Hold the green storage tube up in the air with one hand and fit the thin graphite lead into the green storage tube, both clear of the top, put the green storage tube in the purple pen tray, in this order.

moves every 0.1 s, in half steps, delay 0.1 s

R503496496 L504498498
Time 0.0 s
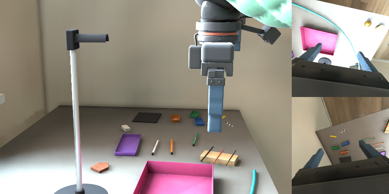C513 R577532575500600500483500401110e698516588 L531545404500600500483500402110e624506319

R497500495499500503500
R475512484499500507500
R446532467497500515500 L501496497
R418546448496500522500
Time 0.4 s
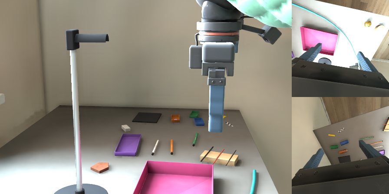C513 R573535572496600499483498401110e697517587 L531545404500600500483500401110e624506319

R410552442496502527500
R421542445497500524500
R447526460499500519500
R475510479
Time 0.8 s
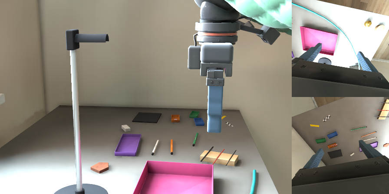C513 R557545562481598496483493402110e690523577 L530545404500600500483500402110e624506319

R496498493
hold
L503498501
hold
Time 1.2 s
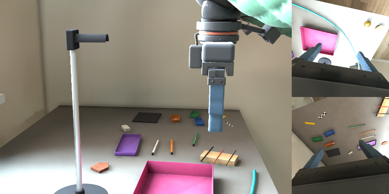C513 R554546560477597496483492402110e689524575 L531545403500600500483500401110e624506318

hold
hold
R504494498
L502496499
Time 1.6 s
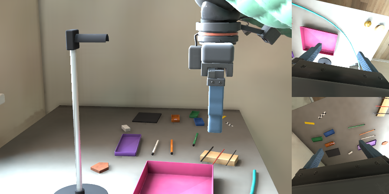C513 R553546560477597496483492402110e689524575 L531545403500600500483500401110e624506319

hold
hold
R501504493500492500460 L506502511501496502460
R496514484501482497460 L511508526501490502460
R491526475502468495460 L520518550499480503460
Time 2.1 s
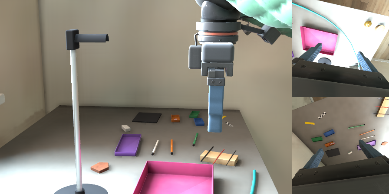C513 R554546559477597496486492401110e689524575 L531545404500600500484500401110e624506319

R487534466502456495460 L526526570500472504460
R486542460503450494468 L531532588501468506478
R486544460503450494500 L532532594499464507500
R486542460503448494500 L537536598498462505500
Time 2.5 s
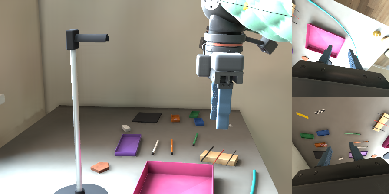C513 R551553553483598492511494401054e684522574 L535550416497600500500500400049e625514329

R486542462506448494500 L537536598499462507500
R486542460506448494500 L537536598499462507500e504534588
R485544458506448494500 L536536597498462505500e505530590
R483540459507448496500 L535534595498464505500e507530594
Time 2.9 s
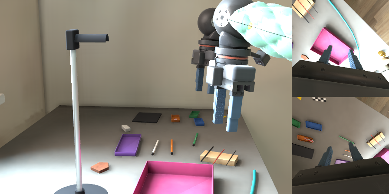C513 R547564545491599490548496412050e676520571 L542559438493600498528500404049e628523345

R484542461508448498500 L535536595498464505500e512530598
R484542461508448498500 L535536595497462506500e512526603
R483542459508448498500 L537536596497462506500e513520604
R483538464506450499500 L534530586497466506500
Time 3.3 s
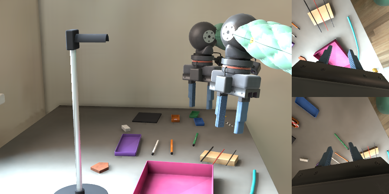C513 R543574537498600494579498438050e668518566 L549567459491599493555500416049e631530365

R486538465507452501500 L532526576497470504500
R488528470507464501500 L522520554499478503500
R492516481505478502500 L514512531499488503500
R497504490503490501500 L507502512499494503500
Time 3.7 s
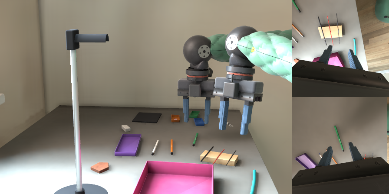C513 R540584529500600499596499471050e662516561 L556574478490599488573499432049e635533382

L504498503
hold
hold
hold
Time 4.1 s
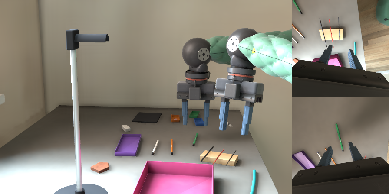C513 R539585528500600500597500477050e661516560 L557576481489599487576500435049e635534384

hold
L503494496
hold
L503494496
hold
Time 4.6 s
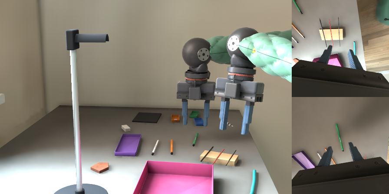C513 R539585528500600500597500477050e661516560 L557575481489599487576500435049e635534384

hold
hold
R502504499500500500467
R503516496
R502530495
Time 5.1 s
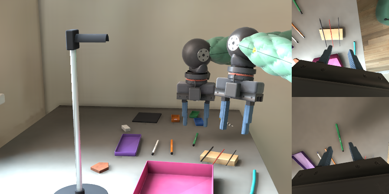C513 R539586528500600500597500477050e661516560 L557575481489599487576500435049e635534384

R502540495
R502538495
R503530496
R503518496
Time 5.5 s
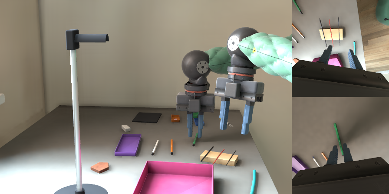C513 R538595527500600500597500477017e661518557 L557575481489599487576500435049e635534384

R503512496
R503504496
hold
R502496499500498500483
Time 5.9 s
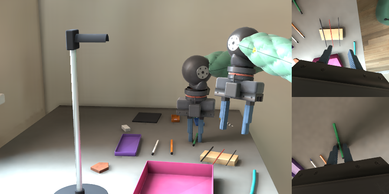C513 R539598527500600500597500477017e661519556 L557575481489599487576500435049e635534384

hold
hold
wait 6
R503494496
hold
